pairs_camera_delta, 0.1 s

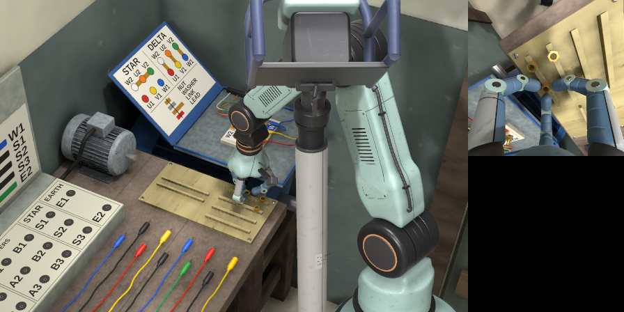R 31 91 1860, -2 73 68, -100 5 -8, 20, tips 0 -18 133, 16 9 133, -15 9 133. Base. Camera 1344, 2 -74 -67

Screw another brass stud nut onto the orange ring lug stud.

position x=+0 y=+0 z=+0 grip=-8 thumb thumb_x=+0 thumb_y=+6 thumb_z=+0 index index_x=-5 index_y=-3 index_z=+0 middle middle_x=+4 middle_y=-3 middle_z=+0
